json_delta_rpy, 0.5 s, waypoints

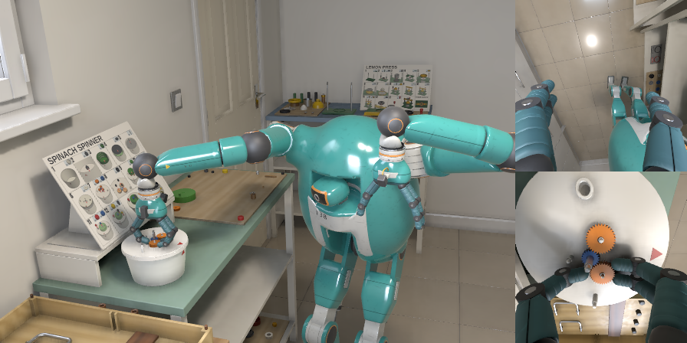R 588 -349 103, 2 -1 -100, -27 96 -1, 29, tips 0 -25 129, 12 21 130, -12 22 130. L 390 260 234, 0 0 -100, 0 -100 0, 126, tips 0 75 145, 12 -74 147, -12 -74 147. Base. Camera 1535 647 775, -78 -52 -33, -54 84 -5

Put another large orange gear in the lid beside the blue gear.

{"right": {"position": {"x": -13.1, "y": -7.8, "z": 26.5}, "grip": 0.30, "thumb": {"thumb_x": 0.0, "thumb_y": -2.4, "thumb_z": 0.1}, "index": {"index_x": 0.0, "index_y": 6.7, "index_z": 0.7}, "middle": {"middle_x": 0.0, "middle_y": 5.1, "middle_z": 0.6}}, "left": {"position": {"x": 0.0, "y": -0.1, "z": 0.0}}}
